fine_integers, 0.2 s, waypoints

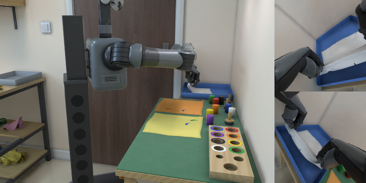R 606 114 845, 1 8 -100, 99 -11 0, 0, tips 18 49 119, 24 55 124, 6 57 125, -13 50 121. L 681 275 845, 2 9 -100, -97 22 0, 0, tips 16 -47 120, 24 -56 125, 6 -57 124, -13 -50 121. Base. Camera -150 -1302 1220, 26 93 -26, 96 -27 -1
60564,11414,84535,-22999,-20560,-970,0,1764,4878,11905,2417,5454,12418,560,5738,12469,-1280,4978,12132,68119,27542,84529,-19144,24036,879,0,1615,-4698,12007,2431,-5620,12463,560,-5654,12443,-1284,-5016,12110,0,0,0

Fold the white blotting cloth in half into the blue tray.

60874,11303,84363,-23023,-20580,-1049,0,2272,7393,10372,2219,3278,11317,560,4464,11798,-1289,4970,12133,68480,27332,84358,-19048,23995,760,0,2215,-7563,10285,2231,-3208,11245,560,-4450,11860,-1301,-5098,12111,0,0,2
